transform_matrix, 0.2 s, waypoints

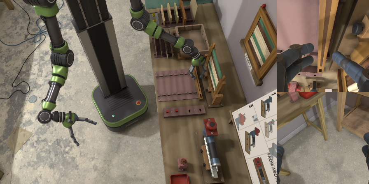R 516 -347 186, 74 37 -56, 41 -91 -6, 126, tips 0 -75 146, 12 74 147, -12 74 147. L 469 472 64, 44 -21 -87, 43 90 0, 30, tips 0 24 146, 12 -23 147, -12 -23 147. Base. Camera 1074 -216 1395, -46 18 -87, 48 88 -7
right matrix: 0.534 0.407 0.741 0.516 0.187 -0.912 0.366 -0.347 0.825 -0.056 -0.563 0.186; gripper: 0.126; thumb: 0.000 -0.075 0.146; index: 0.012 0.074 0.147; middle: -0.012 0.074 0.147
left matrix: -0.787 0.431 0.441 0.469 0.379 0.902 -0.207 0.472 -0.487 0.004 -0.873 0.064; gripper: 0.030; thumb: 0.000 0.024 0.146; index: 0.012 -0.023 0.147; middle: -0.012 -0.023 0.147
base: 0.000 0.000 0.000

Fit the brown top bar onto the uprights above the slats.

right matrix: 0.533 0.407 0.742 0.516 0.187 -0.912 0.366 -0.348 0.825 -0.056 -0.562 0.186
left matrix: -0.797 0.417 0.437 0.475 0.363 0.909 -0.204 0.470 -0.482 -0.004 -0.876 0.031; thumb: 0.000 0.025 0.146
